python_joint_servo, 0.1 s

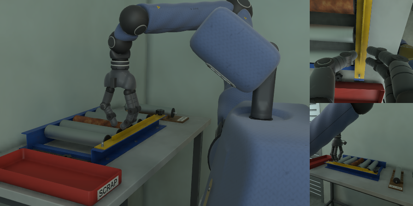R joints 0 129 27 133 -78 44 -21, 463 -406 111, 0 -1 -100, -98 20 0, 21, tips 0 -22 177, 15 22 178, -15 21 178. Torso joints 368. Base. Camera 118 647 416, 20 -96 -21, -98 -22 3
arm.servo_j([-0.006, 2.243, 0.477, 2.314, -1.356, 0.765, -0.371])
arm.gripper.move(0.021)
arm.move_thumb(0.000, -0.022, 0.177)
arm.move_index(0.015, 0.022, 0.178)
arm.move_middle(-0.015, 0.021, 0.178)
torso.move(0.368)
base.move(0.000, 0.000, 0.000)

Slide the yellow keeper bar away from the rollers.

arm.servo_j([0.006, 2.252, 0.439, 2.332, -1.312, 0.748, -0.353])
arm.gripper.move(0.009)
arm.move_thumb(0.000, -0.016, 0.175)
arm.move_index(0.015, 0.018, 0.177)
arm.move_middle(-0.015, 0.017, 0.177)
